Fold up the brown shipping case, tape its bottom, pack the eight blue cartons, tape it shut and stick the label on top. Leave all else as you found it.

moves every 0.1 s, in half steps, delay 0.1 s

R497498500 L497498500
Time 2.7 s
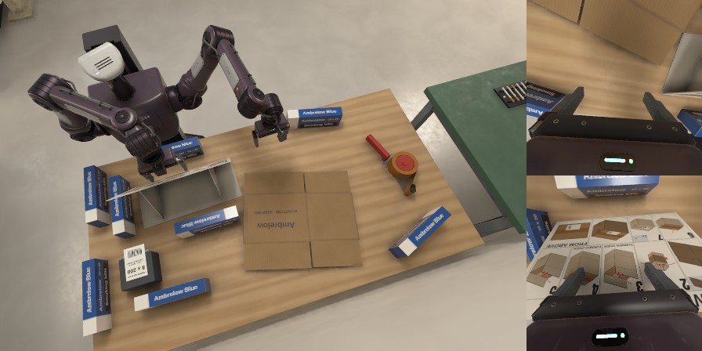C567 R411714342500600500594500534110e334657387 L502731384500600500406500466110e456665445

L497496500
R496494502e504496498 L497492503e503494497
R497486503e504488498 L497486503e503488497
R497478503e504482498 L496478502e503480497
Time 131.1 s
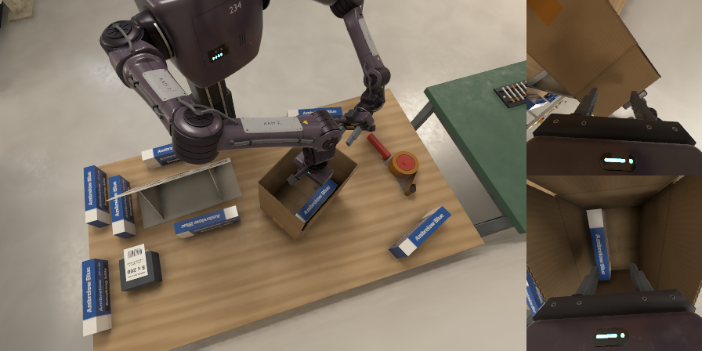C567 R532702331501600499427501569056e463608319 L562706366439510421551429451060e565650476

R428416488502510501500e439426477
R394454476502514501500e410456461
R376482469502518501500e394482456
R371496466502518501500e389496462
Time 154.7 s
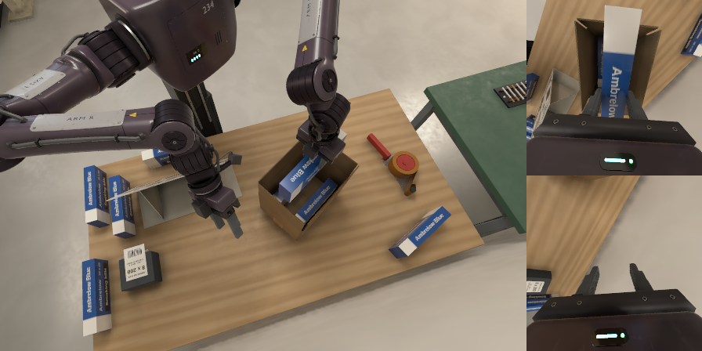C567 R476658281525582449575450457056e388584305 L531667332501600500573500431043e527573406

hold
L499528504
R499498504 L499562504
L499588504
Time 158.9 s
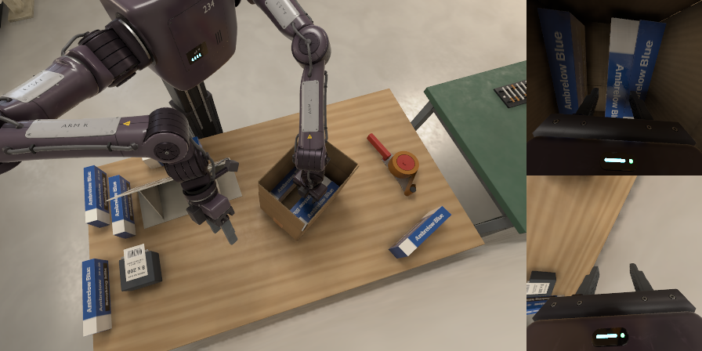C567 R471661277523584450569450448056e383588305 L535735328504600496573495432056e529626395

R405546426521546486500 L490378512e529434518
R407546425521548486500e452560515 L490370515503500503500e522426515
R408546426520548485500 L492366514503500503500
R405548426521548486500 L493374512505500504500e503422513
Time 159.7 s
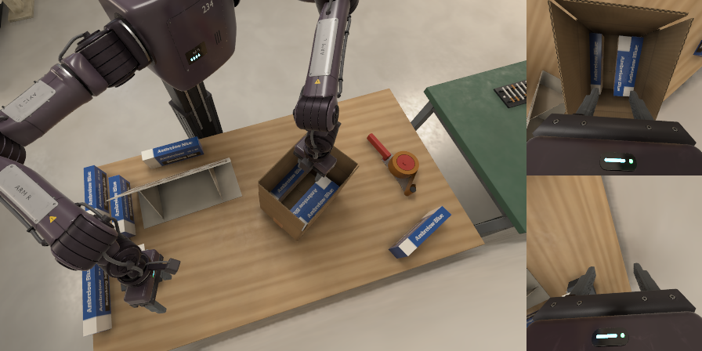C567 R430682243513593467503466406070e363609311 L531688332500600500573499432056e537596403

R387546471518554491500
R380548486515554494500
R376546501514554496500 L501498506
R376542513514554498500
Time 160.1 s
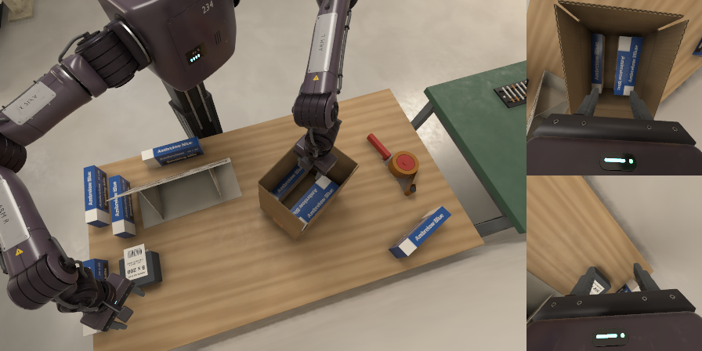C567 R405694235509597477463482409070e360612314 L531686332500600500573500432056e537594404

R377542519516552500500
R377544519514552498500
R377546519514554498500
R378544517514552501500
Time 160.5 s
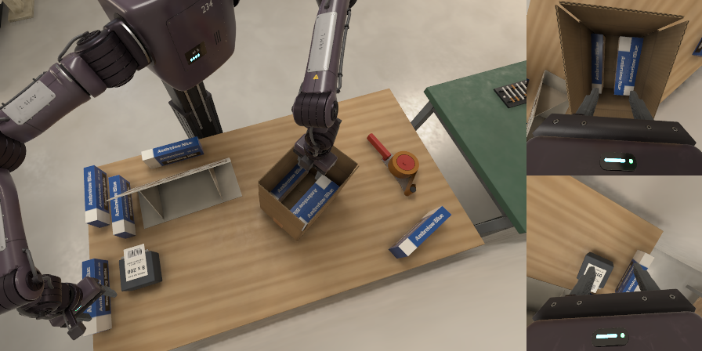C567 R377704238503599486429492430070e356614317 L530686332500600500573500432056e537594404

R382542518514550501500
R391538517513548500500
R413528515508538499500e542516467
R442516512506524499500e536526478
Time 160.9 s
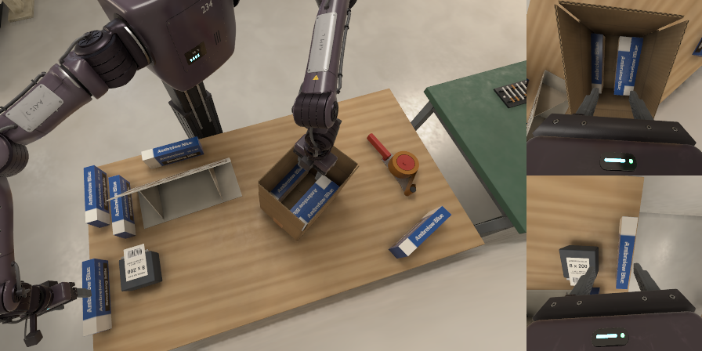C567 R351714241500600497407499462070e361614312 L530686332500600500573500432056e537594404

R467510512504514501500
hold
hold
hold
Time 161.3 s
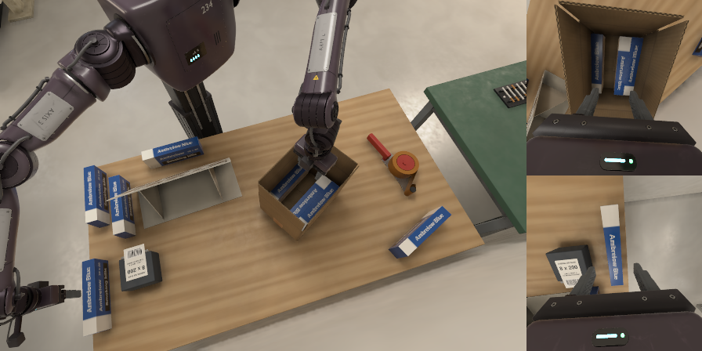C567 R343717242500600500404500473070e366617309 L531686332500600500573500432056e537594404

hold
hold
R499496507 L499498502
R500496510
hold
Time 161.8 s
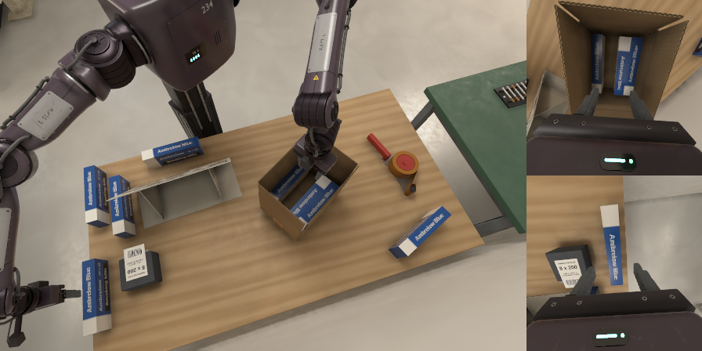C567 R343717242499600500404500473070e365617310 L530686332500600500573500432056e537594404

hold
hold
R502524504498500499500
R502556501
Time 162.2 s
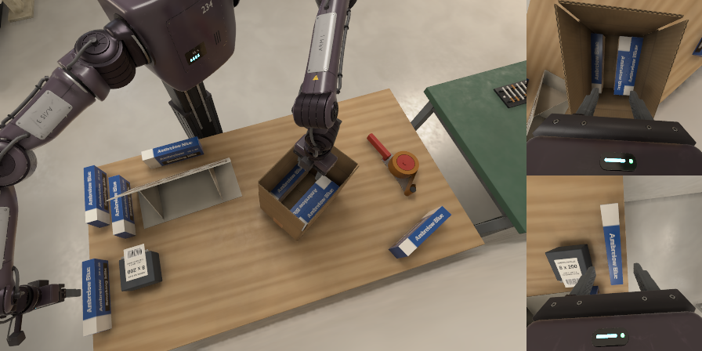C567 R343717243500600500404500473070e365616310 L530686332500600500573500432056e537594403

R502578501 L500500503
R504588501
R505582504
R502568504
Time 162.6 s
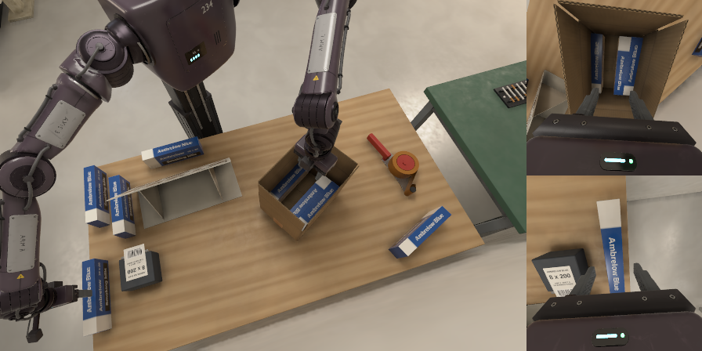C567 R344733242500600500404500473070e371626307 L531686332500600500573500432056e537594403

R497554503
R501544506497500500500
R502524510
R504506508
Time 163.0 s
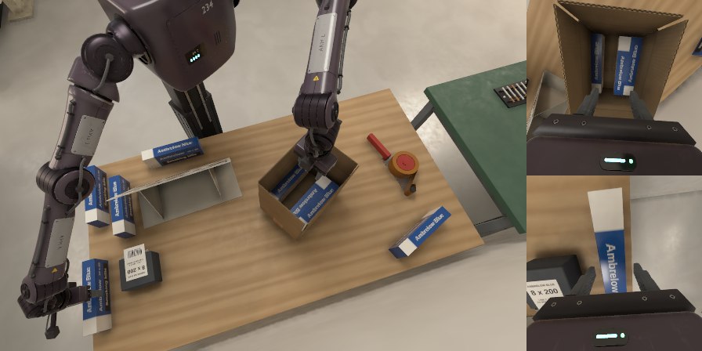C567 R344747241500600500404500473070e379645311 L531686332500600500573500432056e537594404

hold
R502494507500500500460
hold
hold
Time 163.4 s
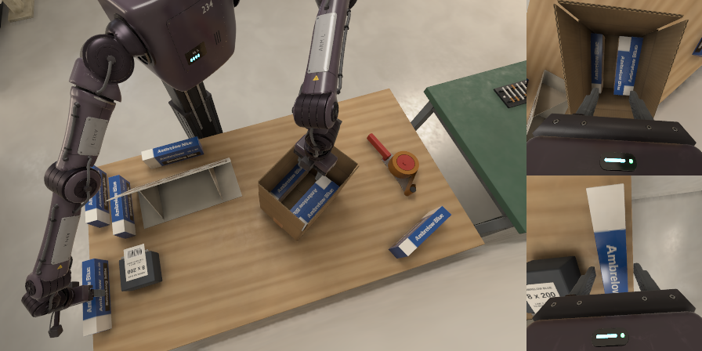C567 R344748242500600500404500473070e379647312 L531686332500600500573500432056e537594403

hold
hold
hold
hold
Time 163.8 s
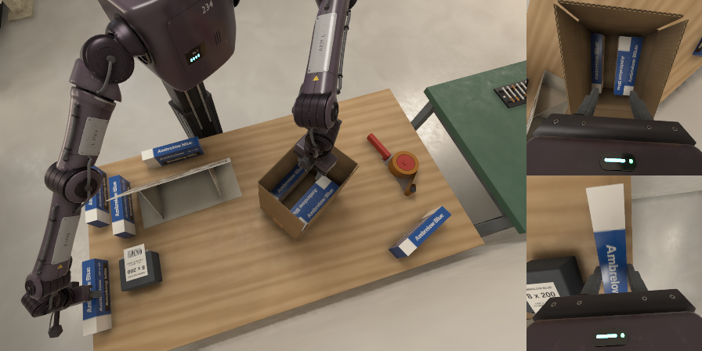C567 R344748242500600500404500473043e379647312 L531686332500600500573500432056e537594403

hold
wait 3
R500468503498500499500e489448478 L515490523498500496500
R501442506e472406467 L529482541495500491500
R512416510500502500500e465396480 L544472561493500487500
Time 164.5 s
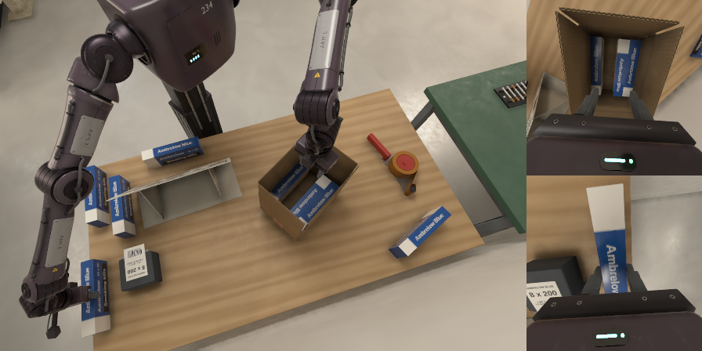C567 R343745241500600499404500473043e378642310 L533685334503600499573498432056e538593405

R530402517500504500500e458408495 L558466580492500481500
R556398522500508500500 L571460593490500477500
R587410526501514498500 L573458597489500476500
R607422527501516498500 L573456597489500476500
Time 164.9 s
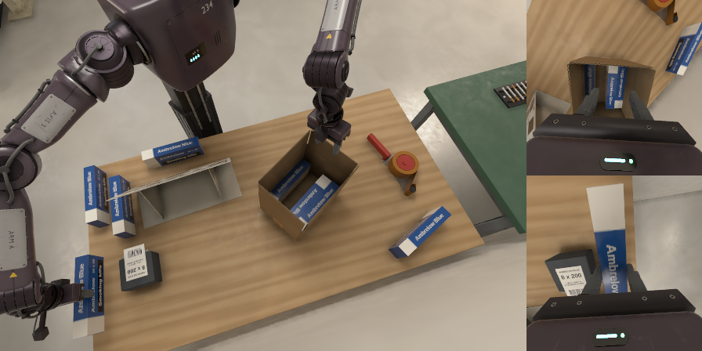C567 R352725244500600499402500478043e365619310 L546678351518598492571482432056e547586423

R614426525501516498500 L574456596489498476500
R613428522501518498500 L576456594492498475500
R615430520500518500500 L576456594492500475500
R613430522500516500500 L573456595490500474500e497500616
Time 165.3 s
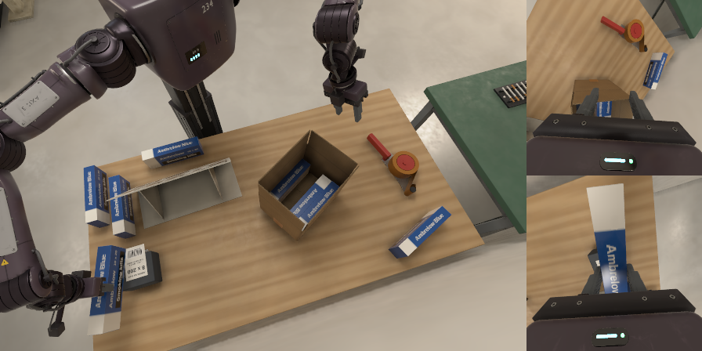C567 R377710249500600500400500491043e357613315 L563668372536592484566463435056e553582448

R614430525501516498500 L568458594490500477500e491512613
R592440520500514500500 L552466573494500482500e491518588
R558462514500510500500 L529482541496500489500
R532480508 L510492516
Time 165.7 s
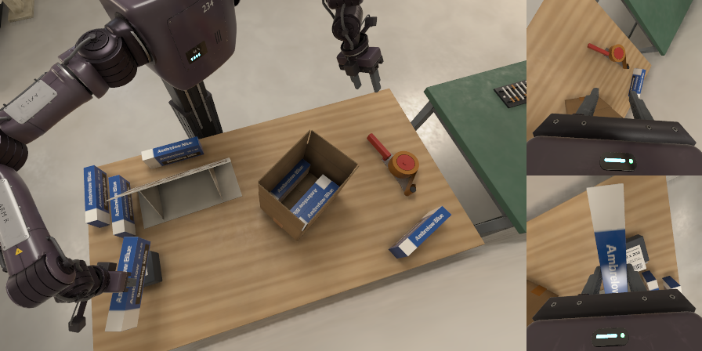C567 R399696253500600499400500501043e359612314 L576660389549584478560449438056e551584473

R525484504501504498500 L505494507500500497500
R525482504 L504494508
R528482507500504500500e513494490 L506496512500498497500
R528480513500504500500e514484488 L507496516e499496494
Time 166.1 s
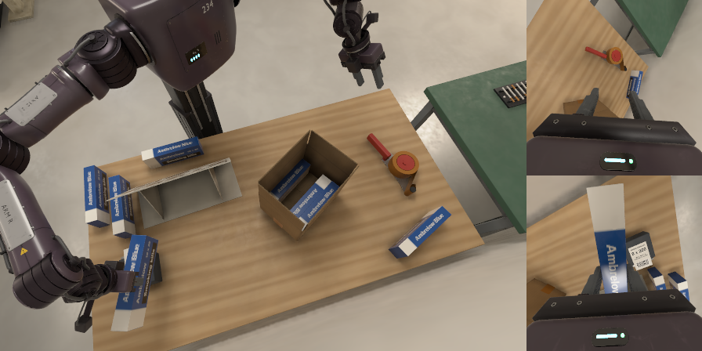C567 R404694253500600500400500504043e361612312 L577659390551583478558448438056e551586477

R528478513500504500500e513482490 L509496518497500497500e497506510
R537472509498506499500e518478487 L507496513e497510513
R564456513500510500500e533464481 L504496508
R593438518500514500500e554448471
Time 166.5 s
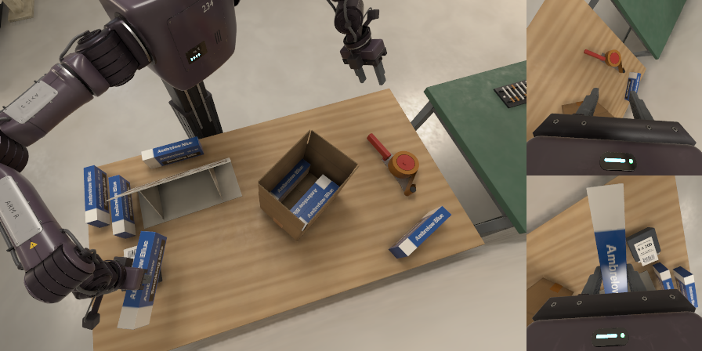C567 R412689255501600500400501509043e364609310 L579658392552582477558446439056e550587480

R608430523499516502500e563436473
R612430526500516500500e571436475
R614434538500516500500e576444479
R613444548500516500500e574452485
